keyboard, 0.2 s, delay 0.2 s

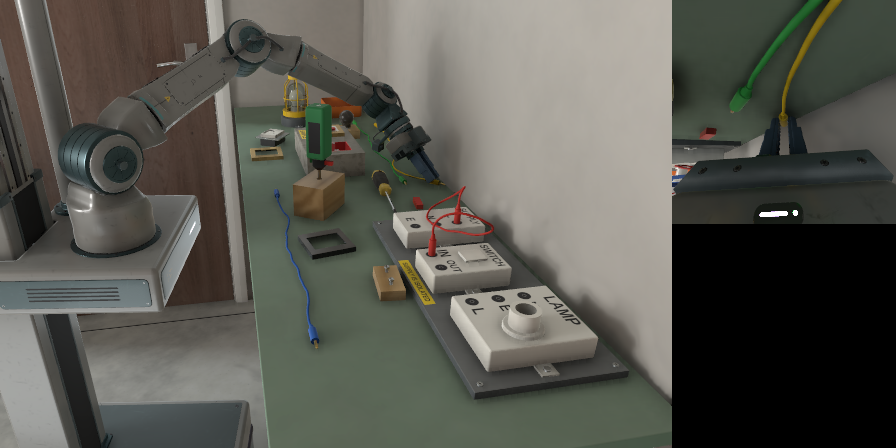R 226 463 1245, 56 72 -42, 62 -2 78, 10. Base. Camera 482, 0 43 90, 100 1 0

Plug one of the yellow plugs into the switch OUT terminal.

> a7 r20 s7 x10
